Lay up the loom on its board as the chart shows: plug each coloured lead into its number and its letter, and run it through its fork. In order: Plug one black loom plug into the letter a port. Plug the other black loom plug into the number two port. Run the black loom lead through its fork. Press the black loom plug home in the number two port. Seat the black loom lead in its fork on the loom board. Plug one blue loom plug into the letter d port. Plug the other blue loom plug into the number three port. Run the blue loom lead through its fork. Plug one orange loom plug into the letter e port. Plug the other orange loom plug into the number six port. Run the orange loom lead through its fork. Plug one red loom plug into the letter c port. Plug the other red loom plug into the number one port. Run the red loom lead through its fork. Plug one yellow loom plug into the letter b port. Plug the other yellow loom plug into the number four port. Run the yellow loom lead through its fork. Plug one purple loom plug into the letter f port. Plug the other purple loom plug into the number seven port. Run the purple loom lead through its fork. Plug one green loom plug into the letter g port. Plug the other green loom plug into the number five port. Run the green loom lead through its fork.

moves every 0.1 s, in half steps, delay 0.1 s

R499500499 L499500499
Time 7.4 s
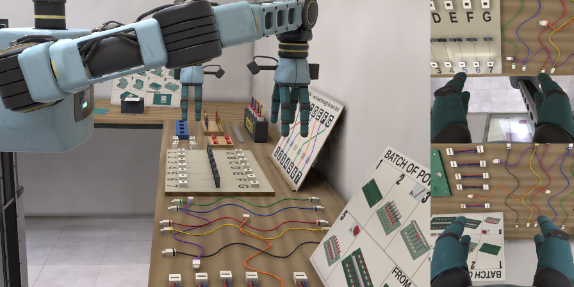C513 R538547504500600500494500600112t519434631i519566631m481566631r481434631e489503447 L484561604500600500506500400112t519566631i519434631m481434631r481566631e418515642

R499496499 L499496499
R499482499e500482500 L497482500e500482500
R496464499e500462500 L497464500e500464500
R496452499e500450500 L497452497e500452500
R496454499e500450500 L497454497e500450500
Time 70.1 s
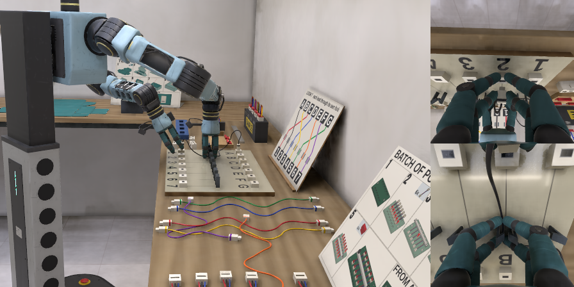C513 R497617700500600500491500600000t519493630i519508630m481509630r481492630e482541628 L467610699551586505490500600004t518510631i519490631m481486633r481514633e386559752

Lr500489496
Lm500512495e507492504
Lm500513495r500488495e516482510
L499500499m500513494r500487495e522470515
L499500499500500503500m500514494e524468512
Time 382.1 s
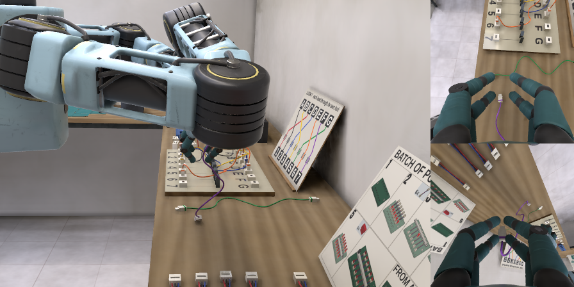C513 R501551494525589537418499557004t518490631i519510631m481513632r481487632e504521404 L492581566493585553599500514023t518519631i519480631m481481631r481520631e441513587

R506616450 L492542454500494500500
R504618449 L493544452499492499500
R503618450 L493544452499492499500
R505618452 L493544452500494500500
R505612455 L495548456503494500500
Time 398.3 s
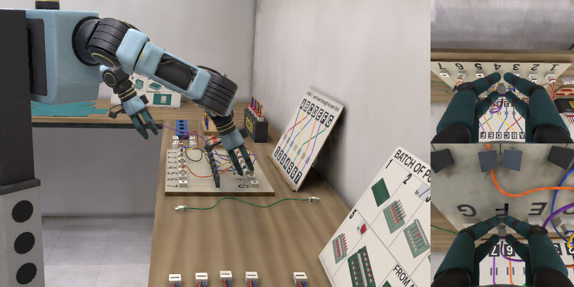C513 R526611638544590504492499600004t518490631i519510631m481513632r481487632e500541562 L446591668550587504491500600003t518510631i519490631m481487632r481513632e349535695

R499514499
R499516499
R499516499r500537475
hold
R500512497
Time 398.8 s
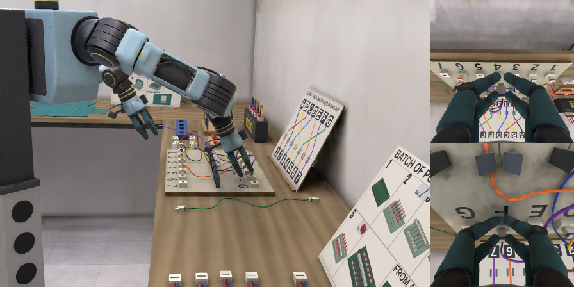C513 R526612638545589505492499600004t518490631i519510631m481513632r481487632e500542562 L446591668550586504491500600003t518510631i519490631m481487632r481513632e349535695

hold
hold
R500516497
R500518497
R501520496
R503520497
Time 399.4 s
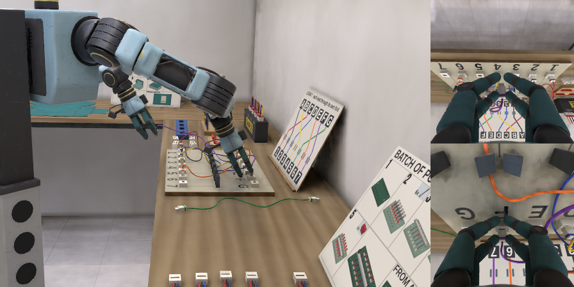C513 R526613638545589505492499600004t518490631i519510631m481513632r481487632e500542562 L446591668550586504491500600003t518510631i519490631m481487632r481513632e349535695

hold
hold
hold
R501506499
R501498499
R501496499
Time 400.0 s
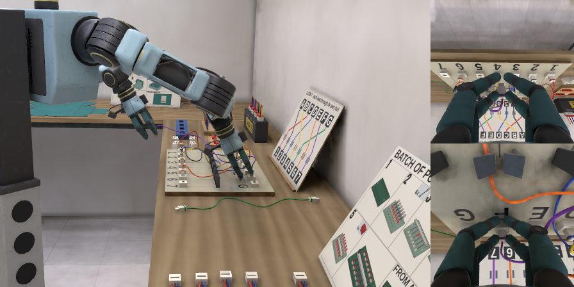C513 R526613638545589505492499600004t518490631i519510631m481512632r481487632e499543562 L446591668550586504491500600003t518510631i519490631m481487632r481513632e349535695

hold
hold
L499500499
hold
Rt500494500i500507500m500468478r500532478
R499504499t500482500i500518500m500480484r500520484
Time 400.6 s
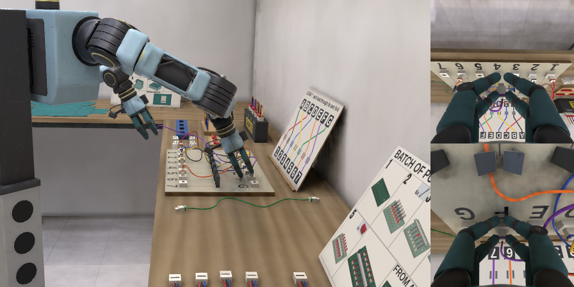C513 R526613638544590504492499600004t518490631i519510631m481513632r481487632e500542562 L446591669550587504491500600003t518510631i519490631m481487632r481513632e349535695

R499508499m500483486r500517486
Rm500486488r500514488
Rm500488491r500512491
Rm500490493r500509493
Rm500493495r500507495
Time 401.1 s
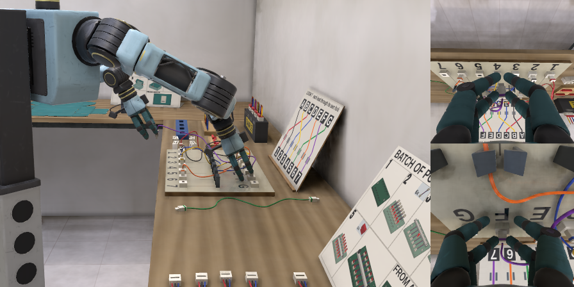C513 R526614638544590504492499600039t518472631i519527631m481514627r481487627e499543562 L447591669550587504491500600003t518510631i519490631m481487632r481513632e349535695

Rm500495497r500504497
Rm500498499r500502499
Rm500500501r500500501
Rm500502502r500497502
Rm500504502r500495503
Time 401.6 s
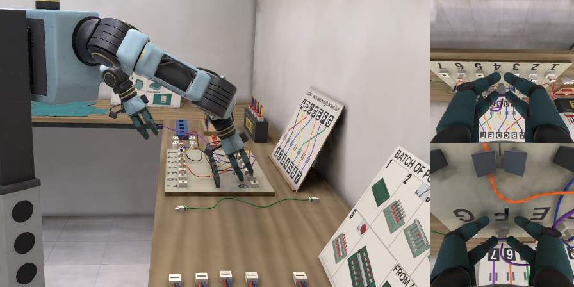C513 R526614638544590504492499600040t518472631i519528631m481515627r481485626e499543562 L447591669550587504491500600003t518510631i519490631m481487632r481513632e349535695

R499502499m500507503r500493503
Rm500510503r500490503
Rm500509502r500491502
Rm500507501
hold
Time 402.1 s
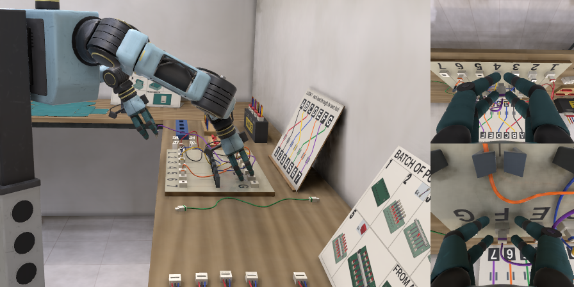C513 R526614638544590504492499600040t518472631i519528631m481524630r481475630e499543562 L447591669550587504491500600003t518510631i519490631m481487632r481513632e349535695

hold
R486486498
R470472496e507486493
R453452494
R439442494502502504500 L496502499
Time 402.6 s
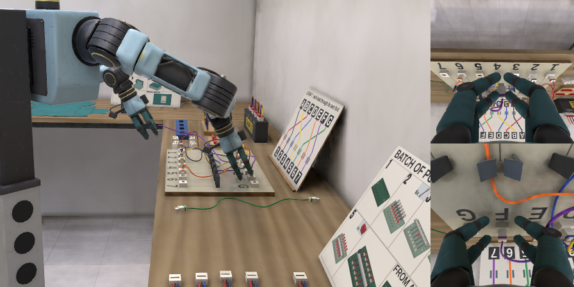C513 R524612638544589504492499600040t518472631i519528631m481528631r481472631e500542561 L447591669550587504491500600003t518510631i519490631m481487632r481513632e349535695

R419434495503512514500 L490502502
R402432495506522525500 L482502505
R388432496507532537500 L476500508
R382432496507538542500 L473500511
R380432496504540545500 L472500509
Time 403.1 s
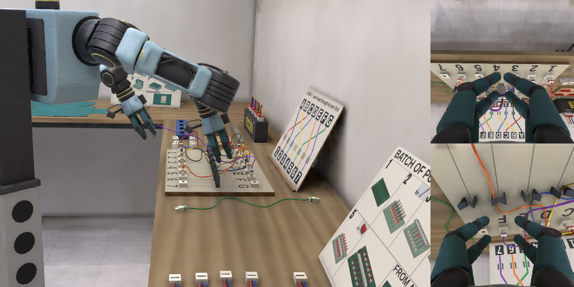C513 R506598637533594504503495600040t518472631i519528631m481528631r481472631e501539560 L444591669550586504491500600003t518510631i519490631m481487632r481513632e346535696

R381432494502540544500 L472502509
R395442494499534538500e499500518 L476502508
R416454495498528531500 L482502505
R448472497499518521500 L489502503
hold
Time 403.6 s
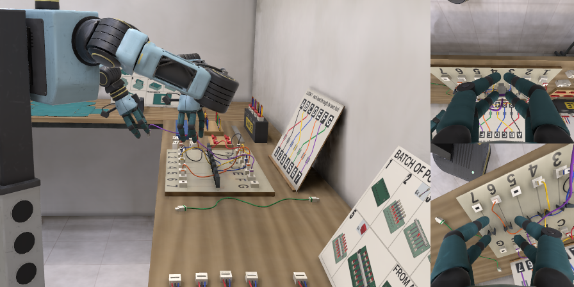C513 R482584635506600501531498595040t518472631i519528631m481528631r481472631e501539563 L439591671550586504491500600003t518510631i519490631m481487632r481513632e340534696

hold
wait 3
R499500499
hold
hold
R496502518499490504500
